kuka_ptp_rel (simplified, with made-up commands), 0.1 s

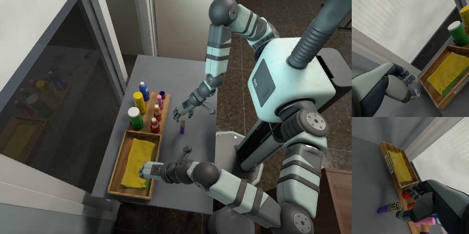R joints 132 -11 41 124 36 25 20, 421 3 157, 1 0 -100, 97 23 1, 48, tips 12 9 105, 18 69 105, 3 70 105, -10 70 102. L joints 100 65 88 105 54 13 -68, 563 277 256, 13 -5 -99, -96 25 -14, 24, tips 12 -21 104, 17 -58 105, 3 -58 105, -10 -58 102. Torso joints 804. Base. Camera 500 461 971, -5 -50 -87, -100 7 1

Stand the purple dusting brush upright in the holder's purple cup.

R: PTP_REL {A1 -1.88, A2 -0.52, A3 -0.53, A4 -0.74, A5 0.32, A6 1.19, A7 -0.02}
L: PTP_REL {A1 -0.04, A2 0.05, A3 -0.01, A4 0.03, A5 -0.06, A6 0.01, A7 -0.03}
L: GRIP(24.9)
